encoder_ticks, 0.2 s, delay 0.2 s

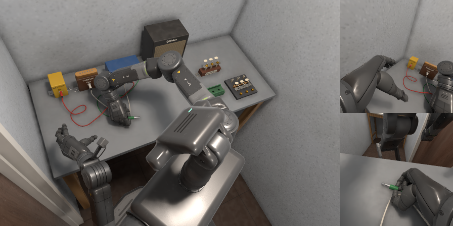R joints 80 30 -110 68 -56 93 84, 380 -220 816, -31 -33 -89, -73 68 0, 2, tips 19 33 106, 19 56 107, 7 44 72, -10 40 64, -21 39 58. L joints 5 6 -33 134 -15 -68 73, 424 14 976, 48 -63 -60, -87 -44 -23, 96, tips 15 12 123, 21 -106 124, 4 -106 125, -13 -107 122, -28 -104 102. Torso joints 310. Base. Camera 13 231 1854, 20 -50 -85, -79 -59 16
2960,2390,795,2816,1407,3108,3001,2,19,33,106,19,56,107,7,44,72,-10,40,64,-21,39,58,2105,2115,1674,3578,1872,1278,2881,96,15,12,123,21,-106,124,4,-106,125,-13,-107,122,-28,-104,102,310,0,0,2048

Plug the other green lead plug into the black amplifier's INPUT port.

2990,2417,782,2878,1379,3116,3011,0,19,50,97,22,42,98,7,44,68,-10,40,59,-20,39,55,2106,2115,1674,3578,1872,1278,2880,96,15,12,123,21,-106,124,4,-106,125,-13,-107,122,-28,-104,102,310,0,0,2048
